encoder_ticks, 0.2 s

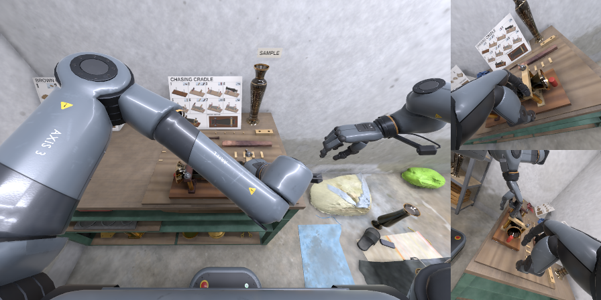R joints 68 107 -75 103 157 -67 -85, 464 -352 222, 5 24 -97, 17 95 24, 20, tips 17 21 124, 26 72 125, 6 44 75, -13 41 66. L joints 105 25 -95 127 66 -92 142, 389 -104 165, 0 0 -100, -96 -26 0, 20, tips 17 -21 124, 26 -71 125, 6 -44 75, -13 -40 67. Torso joints 628. Base. Head 0 47. Camera 130 0 603, 68 0 -73, 0 -100 0
2823,3271,1195,3226,3840,1287,1080,20,17,21,124,26,72,125,6,44,75,-13,41,66,3240,2329,965,3492,2802,1004,3658,20,17,-21,124,26,-71,125,6,-44,75,-13,-40,67,628,0,0,2048,2049,2583

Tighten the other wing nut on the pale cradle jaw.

2823,3271,1196,3227,3839,1288,1081,20,17,21,124,26,72,125,6,44,74,-13,41,66,3239,2335,963,3499,2801,1003,3660,18,17,-21,124,25,-68,124,6,-44,75,-13,-40,67,628,0,0,2048,2049,2583
